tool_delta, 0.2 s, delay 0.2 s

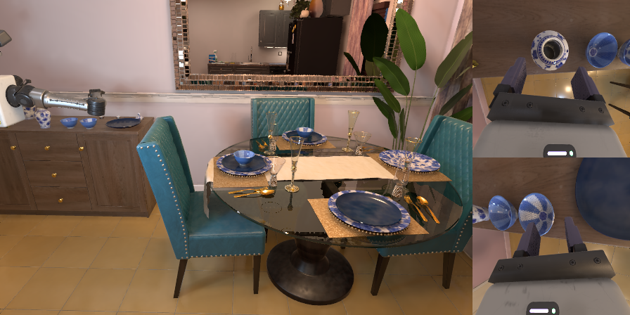R -1053 522 2176, -33 76 56, 94 29 16, 45. L -1518 454 2169, 14 83 54, 98 -3 -21, 80. Base. Camera 680, 0 39 92, 100 -1 0

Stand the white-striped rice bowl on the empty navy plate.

R491498557503507502500 L505499538501518504500 B500500500
